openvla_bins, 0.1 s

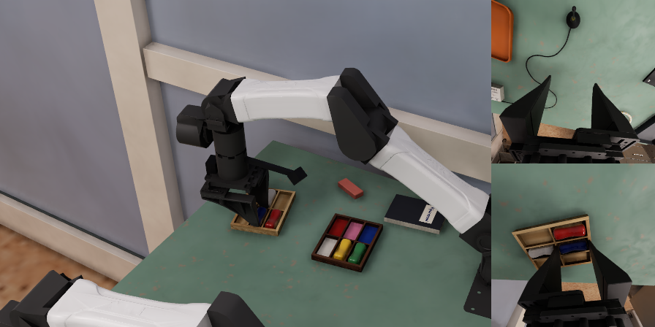R 28 93 1511, 9 80 59, -33 58 -74, 52. L -149 367 1021, 13 81 58, -43 57 -70, 75. Camera 1002, -9 -80 -60

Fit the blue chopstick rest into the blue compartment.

128 127 128 129 128 128 154 128 128 128 128 128 128 255
